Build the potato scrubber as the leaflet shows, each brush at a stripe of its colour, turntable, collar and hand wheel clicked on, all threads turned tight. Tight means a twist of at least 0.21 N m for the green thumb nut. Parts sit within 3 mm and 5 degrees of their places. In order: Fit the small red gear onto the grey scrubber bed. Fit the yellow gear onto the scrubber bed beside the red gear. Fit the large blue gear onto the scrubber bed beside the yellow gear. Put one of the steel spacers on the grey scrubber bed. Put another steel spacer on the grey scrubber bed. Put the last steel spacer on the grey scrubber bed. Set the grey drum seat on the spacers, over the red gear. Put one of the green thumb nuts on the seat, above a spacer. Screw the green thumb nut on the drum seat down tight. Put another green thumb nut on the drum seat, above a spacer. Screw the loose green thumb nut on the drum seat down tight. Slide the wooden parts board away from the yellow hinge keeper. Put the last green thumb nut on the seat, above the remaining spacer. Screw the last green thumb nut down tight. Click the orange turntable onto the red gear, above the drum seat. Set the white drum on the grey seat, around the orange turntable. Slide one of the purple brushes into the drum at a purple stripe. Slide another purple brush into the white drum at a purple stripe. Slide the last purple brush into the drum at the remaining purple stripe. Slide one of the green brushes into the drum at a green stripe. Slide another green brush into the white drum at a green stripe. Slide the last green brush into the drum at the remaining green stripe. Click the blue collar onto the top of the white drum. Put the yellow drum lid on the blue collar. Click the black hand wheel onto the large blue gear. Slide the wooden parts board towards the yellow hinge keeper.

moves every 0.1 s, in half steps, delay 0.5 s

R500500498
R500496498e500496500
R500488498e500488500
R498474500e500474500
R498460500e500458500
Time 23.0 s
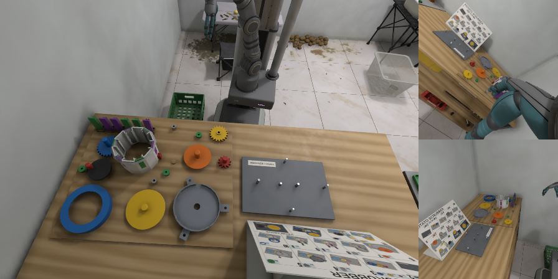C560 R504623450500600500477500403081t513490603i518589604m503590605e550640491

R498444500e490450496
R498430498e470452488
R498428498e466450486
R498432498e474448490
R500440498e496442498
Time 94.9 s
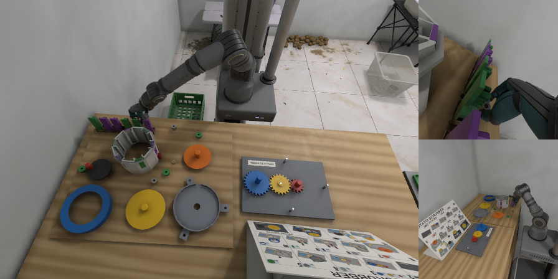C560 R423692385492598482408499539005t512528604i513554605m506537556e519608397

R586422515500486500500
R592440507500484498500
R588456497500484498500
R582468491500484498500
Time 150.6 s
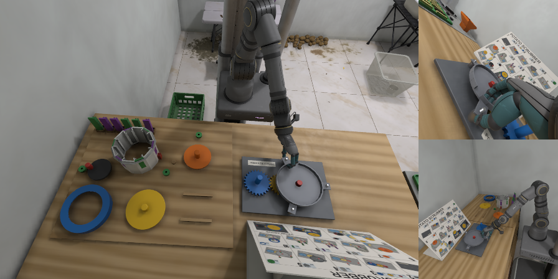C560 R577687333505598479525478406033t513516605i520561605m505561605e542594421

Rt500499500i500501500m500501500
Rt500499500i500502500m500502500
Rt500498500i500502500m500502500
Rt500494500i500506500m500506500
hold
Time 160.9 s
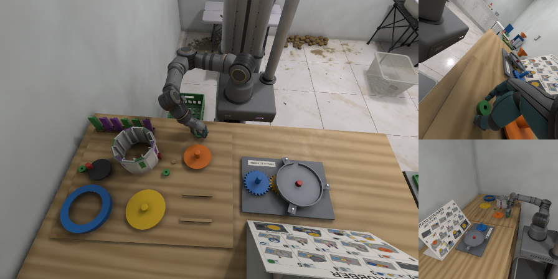C560 R490694368500600500592500461021t513516604i513563605m505536562e476660452

Rt500505499i500494498m500500499
Rt501510498i501489497m500500497
Rt502514497i502487496
Rm500500497
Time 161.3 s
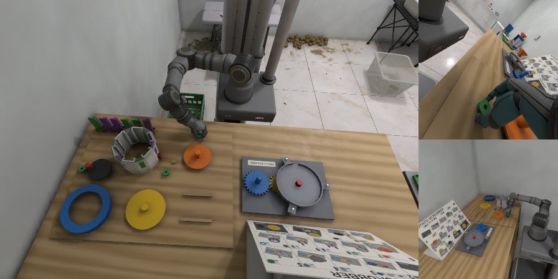C560 R490694368500600500592500461015t513519604i513558606m505536562e476660452

Rt502514496i502488496m500500497
Rt501514496
Ri501488497m500500497
hold
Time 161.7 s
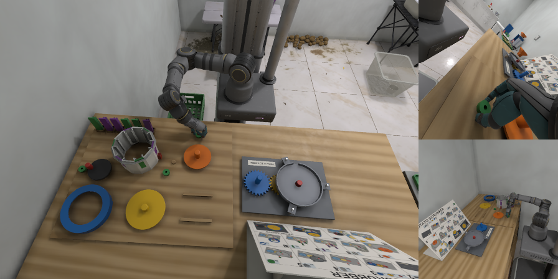C560 R490694368500600500592500461014t513520604i513556605m505536562e476660452

hold
Ri502486496m500500498e500490502
Re502460502
Re506428508
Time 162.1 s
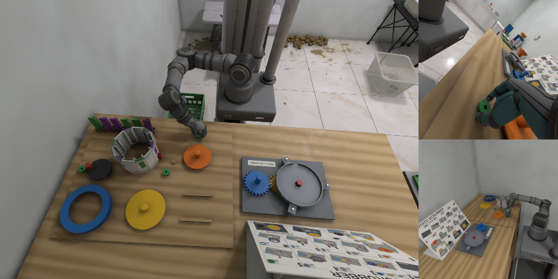C560 R490694368500600500592500461012t513521604i513555605m505537558e476660452

Rt502512497m500501498e510410506
Re514404502
Re518406496
Re518420494
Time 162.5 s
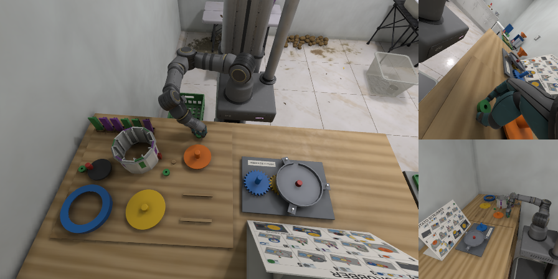C560 R490694368500600500592500461012t512522604i513556605m505537555e476659452

hold
hold
hold
hold
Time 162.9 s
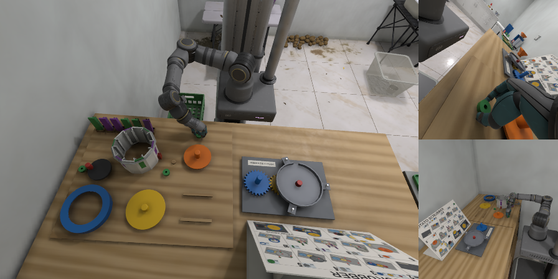C560 R491694368500600500592500461012t512522604i513556605m505537554e477648453

R500496498
R506476494
R516452484
R540436460500504500500
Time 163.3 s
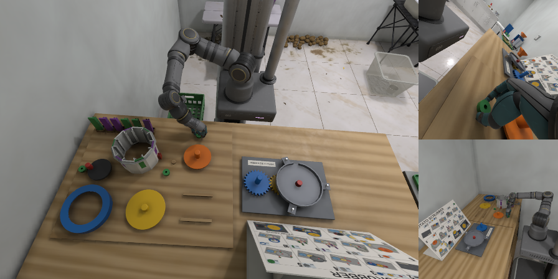C560 R491694368500600500592500461013t513522604i513556605m505538553e479639452

R565432433500508500500
R587438411500512500500
R599446399500514500500
R605454395500514500500
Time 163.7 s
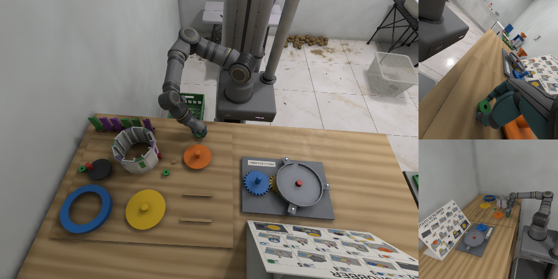C560 R491692368500600500592500461013t513522604i513556605m505538553e480637452

R607460393498516500500
R609464393498516498500t503513497
R611466391498516498500
R611468391498514498500
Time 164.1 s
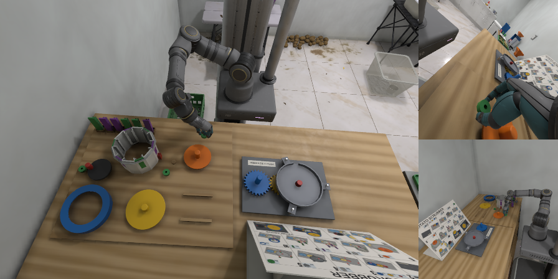C560 R500682359500600500590501457013t513522604i513556605m505538553e480631443

R611470389498514500500
R611474389498516500500
R611476389498516500500
R611480389498516500500e565492391
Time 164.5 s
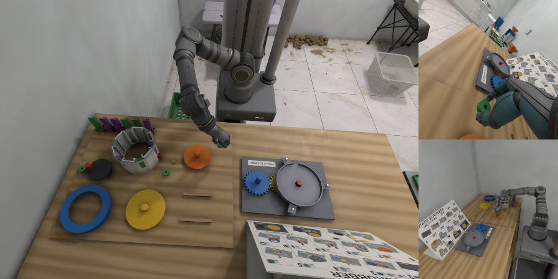C560 R514677345499600501587501451013t513522604i513556605m505538553e482626432

R609480389498516500500
R609486389498516500500
R609490389498516500500
R611498389498516500500
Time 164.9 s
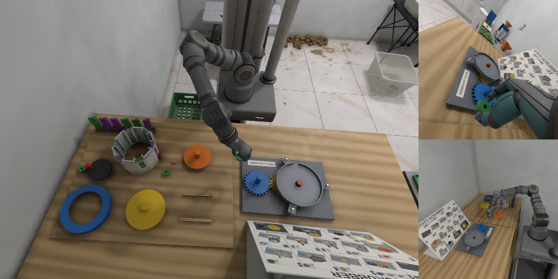C560 R531672328500600501583500444013t514521604i513556605m505538553e489621416

R609508391498516500500
R601532397498514500500
R587552411498512500500
R559568438
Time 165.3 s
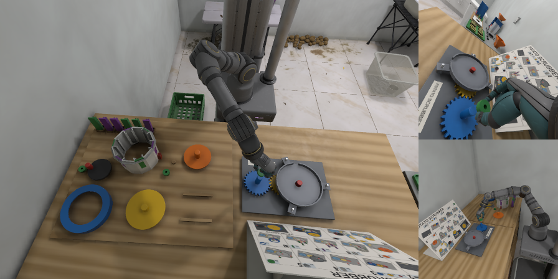C560 R550669309500600501578500437013t514521604i513556605m505538553e503620395

R534570464
R512554482
R502532494500502502500
hold
